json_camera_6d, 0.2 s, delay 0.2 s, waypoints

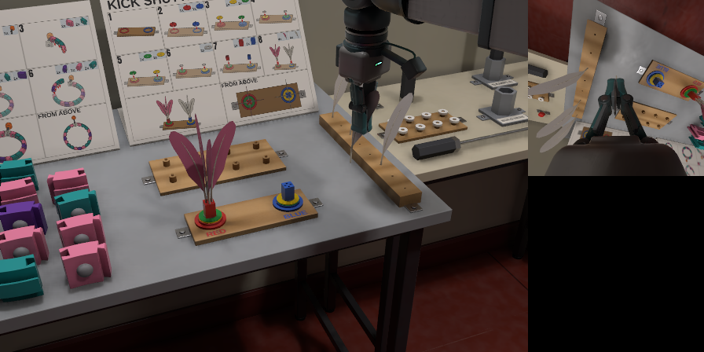R 160 -86 971, 4 85 52, -73 38 -57, 0. Base. Camera 585, -3 -85 -53
{"arm": {"position": [0.160, -0.086, 0.971], "rotation": [0.682, 0.357, -0.638, -0.730, 0.379, -0.568], "gripper": 0.000}, "base": [0.000, 0.000, 0.000]}

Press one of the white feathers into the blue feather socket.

{"arm": {"position": [0.091, -0.079, 0.949], "rotation": [-0.210, 0.494, -0.843, -0.978, -0.092, 0.190], "gripper": 0.000}, "base": [0.000, 0.000, 0.000]}
